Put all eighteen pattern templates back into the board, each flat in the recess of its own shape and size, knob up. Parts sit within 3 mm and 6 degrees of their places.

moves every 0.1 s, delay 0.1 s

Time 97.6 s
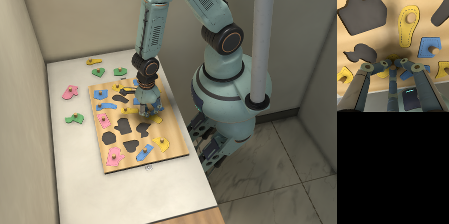C548 R484769490500600500546500589008t500488646i511506646m490506647e508624507

R500499500t500499500i501500500m499501500
R500498500t500497500i503501500m498501500
R500494500t500495500i504502500m496502500
R500489500t500489499i509505499m491505499
R499482503t500492500i507504500m493504500
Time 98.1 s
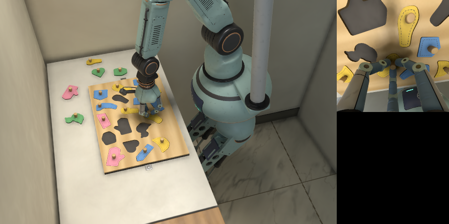C548 R484768490500600500546500589015t500485647i514507647m487508647e509623507

R496479509i504503500
R489484523500499499500
R481492537500498499500
R474497548500497500500
R472499554500497500500
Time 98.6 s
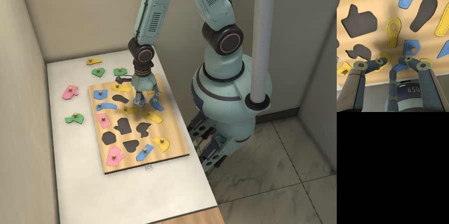C548 R481760497500600500545500589030t500477647i520511646m480512647e515619515

R471500556501497500500
R470501558501496501500
R470501557501496501500
R471501556501497500500
R471502557501497500500
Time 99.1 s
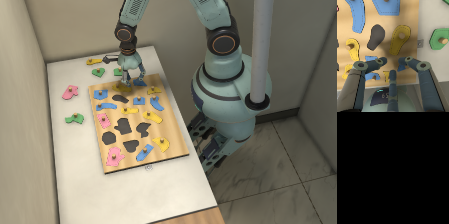C548 R466760527500600499540501592030t500477647i520512646m480512647e508621526

R472505555501497500500
R476509546501497501500
R482512535
R490511519
R496509507
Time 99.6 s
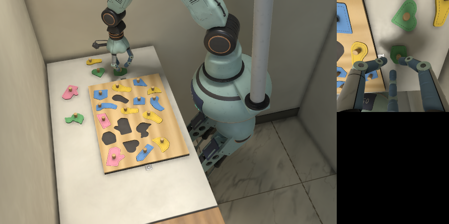C548 R451763556500600499535501594030t500477647i520512646m480512647e497629538

R499505501
hold
hold
R500500500
R500501500t500505500i496498500m505497500
R500506501
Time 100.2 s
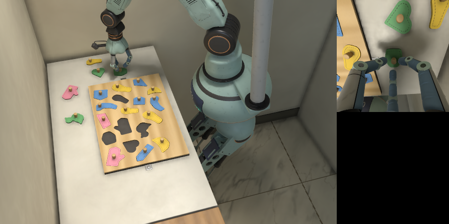C548 R450765558500600500535500594030t500477647i520512646m480512647e495630539

R500511501t500505500i496497500m505497499
R500512501t500505500i496497500m505497499
R500510501t500505500i496497500m505497500
R500507501t500505500i496498500
Rt500505500i496498500m504497500
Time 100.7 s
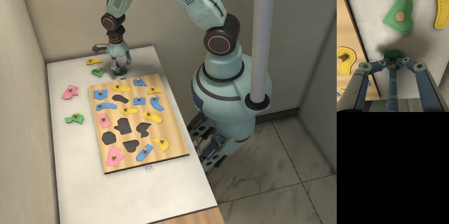C548 R450770558500600500535500594015t500485647i514508647m487508647e492633540

Rt500501500i496498500m501499500
Rt500503498i496498498m505497497
R500499500t500507496i491495495m510494494
R500496500t500510495i489493493m513493493
R500488500t500508496i491495494m510494494
